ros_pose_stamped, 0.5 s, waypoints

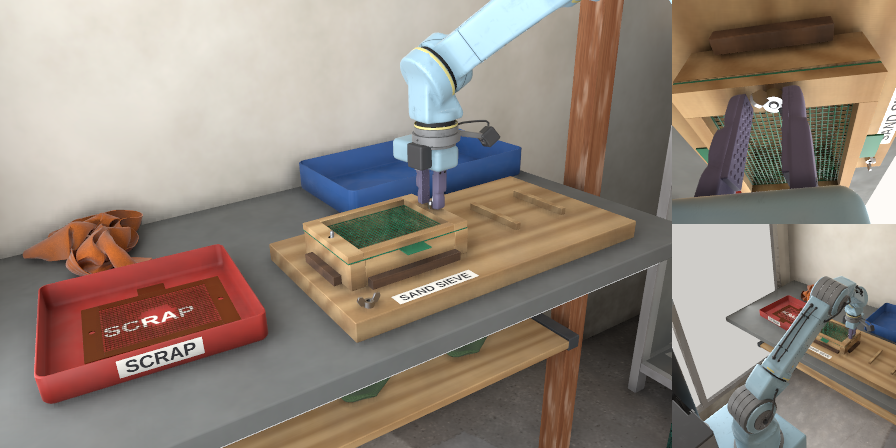R 671 30 898, -1 0 -100, -100 -9 1, 22. Camera 3 541 1230, 82 -41 -40, -48 -88 -7
pose: {position: {x: 0.6709, y: 0.0305, z: 0.8975}, orientation: {x: 0.740, y: -0.673, z: -0.004, w: 0.002}}
gripper: {position: 0.0222}

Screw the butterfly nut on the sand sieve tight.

pose: {position: {x: 0.6727, y: 0.0305, z: 0.8965}, orientation: {x: 0.740, y: -0.673, z: 0.000, w: 0.002}}
gripper: {position: 0.0014}
